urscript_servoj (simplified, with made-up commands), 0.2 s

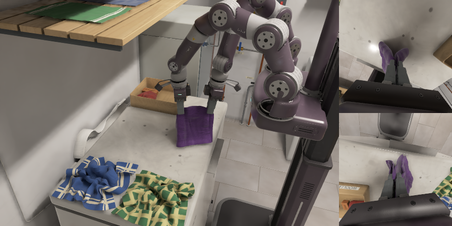R joints -44 34 9 124 -22 7 43, 315 46 152, 12 5 -99, -39 92 0, 10. L joints -12 27 36 84 5 37 -150, 435 97 151, -9 -4 -100, 38 -92 0, 9. Torso joints 830. Base. Camera 138 1098 812, 28 -79 -54, -94 -34 2
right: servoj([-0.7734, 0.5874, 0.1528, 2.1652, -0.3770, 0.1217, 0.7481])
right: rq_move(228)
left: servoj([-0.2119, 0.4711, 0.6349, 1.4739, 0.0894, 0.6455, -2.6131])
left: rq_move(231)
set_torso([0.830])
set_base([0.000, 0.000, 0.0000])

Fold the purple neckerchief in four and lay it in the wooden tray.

right: servoj([-0.7297, 0.5726, 0.0726, 2.2440, -0.2473, 0.1297, 0.4714])
right: rq_move(241)
left: servoj([-0.2100, 0.4321, 0.6235, 1.4975, 0.1017, 0.6718, -2.5180])
left: rq_move(242)
